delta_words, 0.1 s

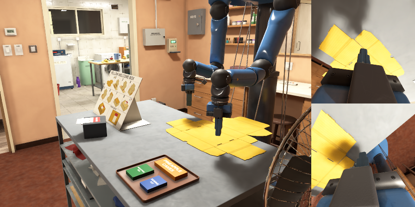R 187 390 1409, 0 100 0, 3 0 100, 0. L 249 390 954, 0 100 0, -93 0 38, 0. Base. Camera 1316, -1 26 96, 100 3 0

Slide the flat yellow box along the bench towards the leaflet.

R left 1 away 1 tipaway 0 open 1 L left 1 away 1 tipaway 0 open 1 B505534499
